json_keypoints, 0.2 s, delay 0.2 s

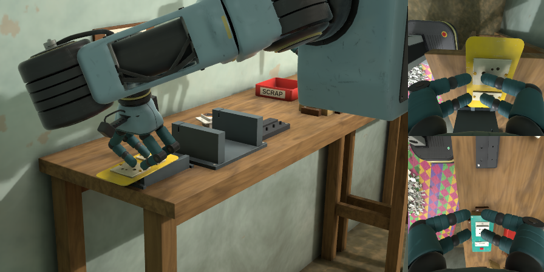R 394 -432 144, 0 0 -100, 100 0 0, 14, tips 19 -15 109, 19 15 109, -19 15 109, -19 -15 110. L 423 128 34, 0 -19 -98, 100 3 0, 12, tips 19 14 109, 19 -14 109, -19 -14 109, -19 14 109. Base. Camera -313 898 434, 59 -75 -31, -79 -62 0
{"right": {"points": [393.6, -432.0, 264.0, 376.9, -432.4, 144.0, 410.6, -432.3, 144.0], "thumb": [18.6, -15.0, 109.3], "index": [18.6, 14.9, 109.3], "middle": [-18.6, 15.1, 109.2], "ring": [-18.6, -15.4, 109.5]}, "left": {"points": [422.9, 150.2, 151.5, 439.3, 128.4, 33.5, 407.2, 127.3, 33.6], "thumb": [18.6, 14.3, 109.3], "index": [18.6, -14.1, 108.8], "middle": [-18.6, -13.9, 108.7], "ring": [-18.6, 14.1, 108.9]}, "base": [0.0, 0.0, 0.000]}

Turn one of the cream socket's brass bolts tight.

{"right": {"points": [393.6, -432.0, 264.0, 376.9, -432.3, 144.0, 410.3, -432.2, 144.0], "thumb": [18.6, -15.0, 109.2], "index": [18.6, 15.0, 109.2], "middle": [-18.6, 15.6, 109.4], "ring": [-18.6, -15.4, 109.6]}, "left": {"points": [427.1, 153.4, 151.4, 446.5, 152.2, 31.9, 431.4, 123.9, 34.0], "thumb": [18.6, 14.6, 109.2], "index": [18.6, -13.7, 108.9], "middle": [-18.6, -13.7, 108.4], "ring": [-18.6, 13.3, 108.7]}}
